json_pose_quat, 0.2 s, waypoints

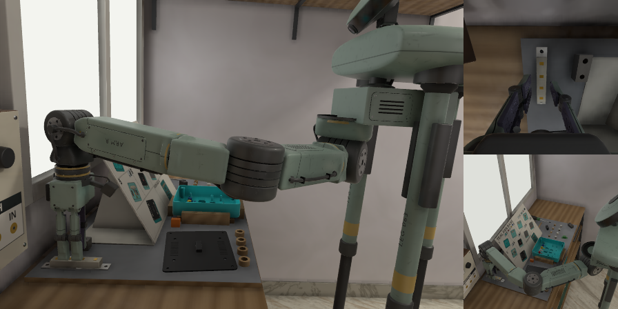R 817 144 821, 0 0 -100, 1 -100 0, 36. Base. Camera 536 751 1144, -5 -98 -19, -100 4 6
{"arm": {"position": [0.817, 0.144, 0.821], "rotation": [0.002, -1.000, -0.003, 0.000], "gripper": 0.036}, "base": [0.000, 0.000, 0.000]}

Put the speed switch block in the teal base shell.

{"arm": {"position": [0.818, 0.143, 0.804], "rotation": [0.003, -1.000, -0.003, -0.001]}}
